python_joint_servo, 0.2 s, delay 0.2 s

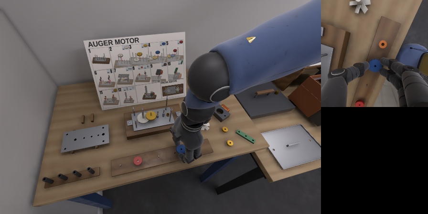R joints 108 30 -128 113 -58 3 -16, 685 -148 44, 1 0 -100, -100 -8 -1, 26, tips 0 -25 176, 15 24 177, -15 23 178. Torso joints 750. Base. Camera 530 34 588, 53 -28 -80, -42 -91 4
arm.servo_j([1.883, 0.521, -2.229, 1.978, -1.012, 0.050, -0.272])
arm.gripper.move(0.026)
arm.move_thumb(0.000, -0.025, 0.176)
arm.move_index(0.015, 0.024, 0.177)
arm.move_middle(-0.015, 0.023, 0.178)
torso.move(0.750)
base.move(0.000, 0.000, 0.000)

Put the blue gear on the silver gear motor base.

arm.servo_j([1.931, 0.454, -2.199, 1.800, -1.050, 0.203, -0.356])
arm.gripper.move(0.011)
arm.move_thumb(0.000, -0.014, 0.172)
arm.move_index(0.015, 0.016, 0.175)
arm.move_middle(-0.015, 0.013, 0.175)
